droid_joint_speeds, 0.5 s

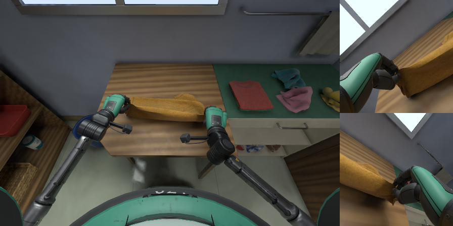R joints -10 34 -34 126 -43 -60 71, 420 -158 872, 51 -8 -86, 85 -15 51, 0, tips 16 45 122, 21 60 126, 4 59 125, -13 54 122, -27 55 109. L joints -12 26 -10 118 2 -30 22, 483 197 869, 51 -8 -86, -84 14 -52, 0, tips 20 -49 121, 20 -61 126, 4 -53 124, -12 -51 122, -28 -53 109. Torso joints 316. Base. Head 0 52. Camera 99 0 1361, 57 0 -82, 0 -100 0

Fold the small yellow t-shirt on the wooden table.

[-0.25, 0.02, -0.10, -0.07, -0.46, 0.03, 0.37, 1.00, 0.000, 0.000, 0.000, 0.000, 0.000, 0.000, 0.000, 0.000, 0.000, 0.000, 0.000, 0.000, 0.000, 0.000, 0.000, -0.28, -0.07, 0.06, -0.03, -0.12, 0.34, -0.01, 1.00, 0.000, 0.000, 0.000, 0.000, 0.000, 0.000, 0.000, 0.000, 0.000, 0.000, 0.000, 0.000, 0.000, 0.000, 0.000, -0.001, 0.000, 0.000, 0.000, 0.00, 0.00]
